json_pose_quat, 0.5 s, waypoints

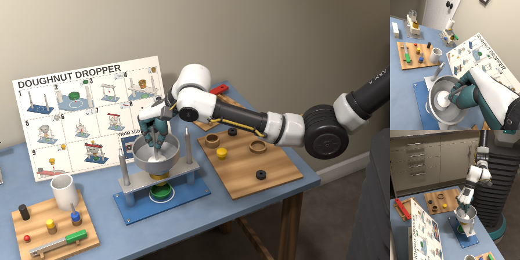R 637 -234 195, 6 6 -100, 94 -35 4, 0, tips 16 36 124, 16 54 126, 6 45 63, -10 43 56, -22 42 51. Base. Camera 407 693 1000, 10 -77 -63, -99 -9 -5
{"arm": {"position": [0.637, -0.234, 0.195], "rotation": [0.006, -0.820, -0.571, -0.042], "gripper": 0.000, "thumb": [0.016, 0.036, 0.124], "index": [0.016, 0.054, 0.126], "middle": [0.006, 0.045, 0.063], "ring": [-0.010, 0.043, 0.056], "little": [-0.022, 0.042, 0.051]}, "base": [0.000, 0.000, 0.000]}

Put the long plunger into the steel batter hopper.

{"arm": {"position": [0.636, -0.235, 0.185], "rotation": [0.007, -0.820, -0.571, -0.041], "thumb": [0.017, 0.045, 0.122], "index": [0.018, 0.046, 0.123], "middle": [0.006, 0.044, 0.063], "little": [-0.021, 0.041, 0.052]}}
